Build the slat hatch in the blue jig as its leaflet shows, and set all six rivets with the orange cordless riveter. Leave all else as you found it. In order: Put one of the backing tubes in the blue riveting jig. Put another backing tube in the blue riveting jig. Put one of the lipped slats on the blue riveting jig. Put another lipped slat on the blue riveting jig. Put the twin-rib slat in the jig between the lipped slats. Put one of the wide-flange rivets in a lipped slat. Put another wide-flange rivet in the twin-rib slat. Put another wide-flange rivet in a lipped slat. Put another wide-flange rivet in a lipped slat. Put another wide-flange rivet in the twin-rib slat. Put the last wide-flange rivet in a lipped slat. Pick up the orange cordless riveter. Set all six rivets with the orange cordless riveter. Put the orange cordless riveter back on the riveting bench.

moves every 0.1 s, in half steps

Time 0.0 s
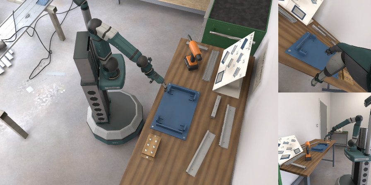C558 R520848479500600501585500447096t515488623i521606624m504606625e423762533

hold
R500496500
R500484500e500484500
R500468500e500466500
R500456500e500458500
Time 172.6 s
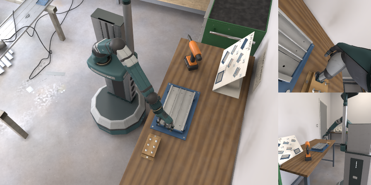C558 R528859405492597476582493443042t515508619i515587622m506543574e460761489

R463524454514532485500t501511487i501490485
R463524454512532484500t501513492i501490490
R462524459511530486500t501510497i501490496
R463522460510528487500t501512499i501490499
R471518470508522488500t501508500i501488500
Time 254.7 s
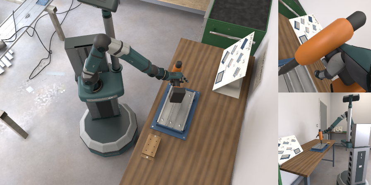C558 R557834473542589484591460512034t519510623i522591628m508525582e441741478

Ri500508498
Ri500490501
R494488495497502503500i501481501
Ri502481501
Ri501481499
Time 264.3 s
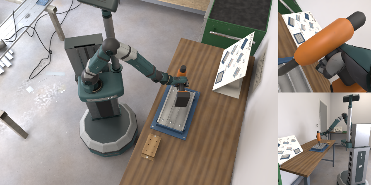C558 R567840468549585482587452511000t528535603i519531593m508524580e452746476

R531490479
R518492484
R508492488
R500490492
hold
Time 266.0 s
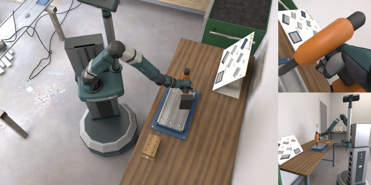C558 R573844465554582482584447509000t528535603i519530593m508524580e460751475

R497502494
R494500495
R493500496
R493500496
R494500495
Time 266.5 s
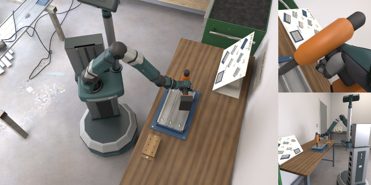C558 R573847465554582482584447509000t528535603i519531593m508524580e462753475

R494500495
R496500496
R496500496
R494498495
R494498495
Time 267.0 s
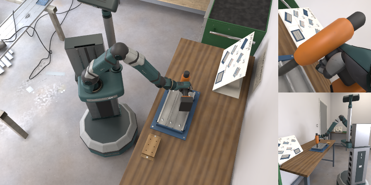C558 R574850465554582482584447509000t528535603i519530593m508524580e463754474

hold
hold
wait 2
Ri500500494
Ri500499493
hold
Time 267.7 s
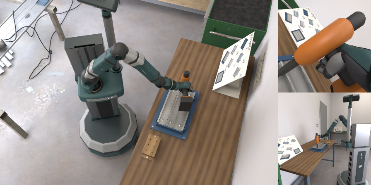C558 R573850466553583482584447509000t528536601i519532589m508524580e463754475

Ri500498492
Ri500498492
Rt496504494i500498492
Ri500498492
hold
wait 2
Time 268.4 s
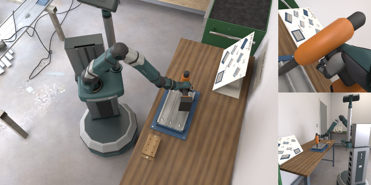C558 R573850466553583482585447509000t527537599i519534586m508524580e463754475

hold
Ri500498491
hold
hold
Ri500497491
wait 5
Ri500497503
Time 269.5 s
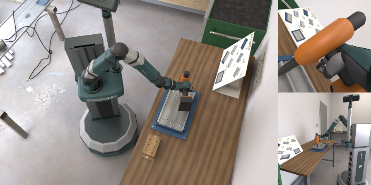C558 R573850466553583482585447509000t527538599i519535585m508524580e463754475

hold
hold
Ri500498503
Ri500498503
Ri500498503
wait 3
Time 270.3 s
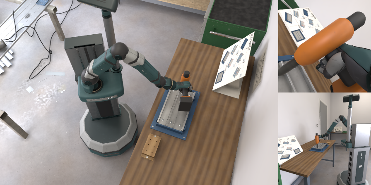C558 R573850466553583482585447509000t527536601i519533589m508524580e463754475

R497482492
R498468490
R507448487
R515438484
R531444479
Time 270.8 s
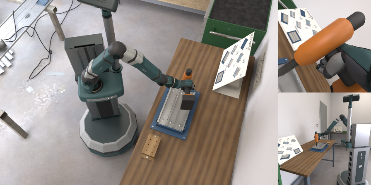C558 R577842464554582481584447509000t527536601i519533589m508524580e461752474

R540460475496504504500
R539478476
R531488479
R517492485
R507490490
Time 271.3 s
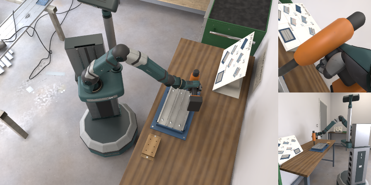C558 R586840460553582480585447508000t527536601i519533589m508524580e465756473

R498490493
hold
hold
R494488495
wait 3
R496490496
R497494494497502503500
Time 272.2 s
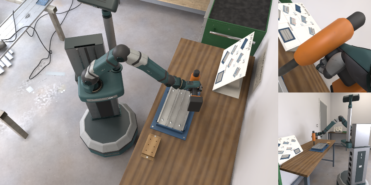C558 R587841460554582480584447508000t527536601i519533589m508524580e466756473

R497498494
R494500495
R493500496
R493500496
R494500495
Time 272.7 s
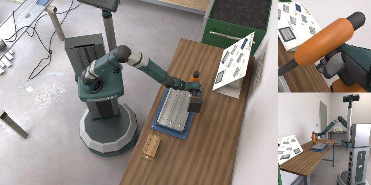C558 R587844460554582480584446507000t527536601i519533589m508524580e467758473

R494500495
R496498496
R494498497
R493500496
R493500496
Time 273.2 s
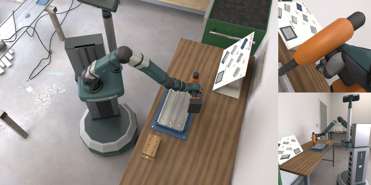C558 R587846460554582480584446507000t527536601i519533589m508524580e469759472

R494500495
R494500495
R494500495
R494498495
R494498495
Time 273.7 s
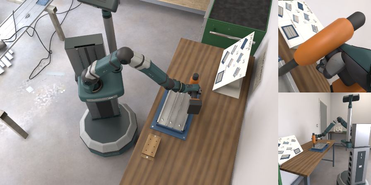C558 R587850460554582480584446507000t527536601i519533589m508524580e470761472

R494496495
hold
hold
hold
Ri500498492
hold
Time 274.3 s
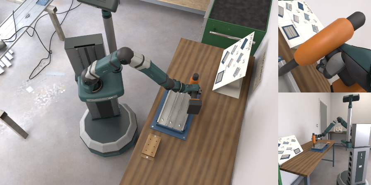C558 R587850460554582481584446507000t527537601i519533588m508524580e470761472

Ri500498492
Ri500498492
Ri500498491
hold
R496494493i500498491
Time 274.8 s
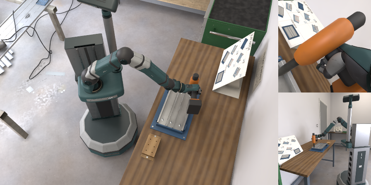C558 R587850460554582481584447507000t527537599i519535585m508524580e470761472

hold
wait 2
Ri500497503
hold
hold
Ri500498503
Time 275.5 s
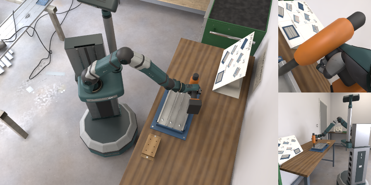C558 R587850460554582481584447507000t527537600i519533588m508524580e470761472

Ri500498503
Ri500498503
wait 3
R495482490
R494470489
R491452480494502503500
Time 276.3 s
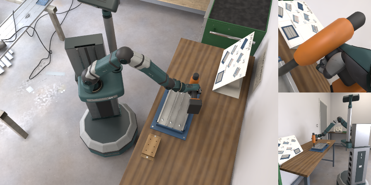C558 R587848460554582481584447507000t527536601i519533589m508524580e470760472

R485440472494504503500
R476442455496508504500
R471452440496510504500
R470468427496512504500
R466482419496514504500
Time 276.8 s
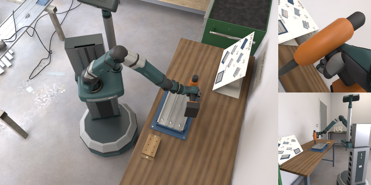C558 R582839446552582476584446500000t527536601i519533589m508524580e463754469

R464488416496514504500
R462488415496516504500
R458488416497516506500
R457490418496516507500
R454488418495516506500
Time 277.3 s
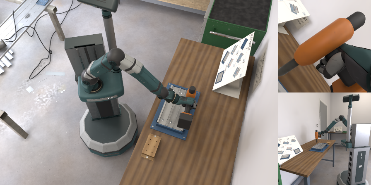C558 R573839425549582469584446490000t527536601i519533589m508524580e459753463

R451488421496516504500
R450488422497516506500
R448490424496516507500
R451490432496514507500
R457492440497512506500
